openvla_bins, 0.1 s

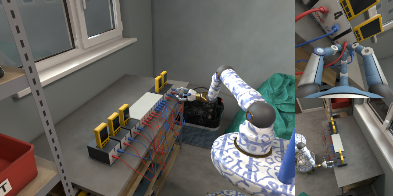R 221 -33 1543, -89 -13 44, 35 -82 46, 17, tips 0 -16 147, 15 9 147, -14 8 146. Base. Camera 1501, -4 -88 -47

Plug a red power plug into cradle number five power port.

126 128 129 129 127 129 30 128 128 128 128 128 128 128 128 128 128 128 128
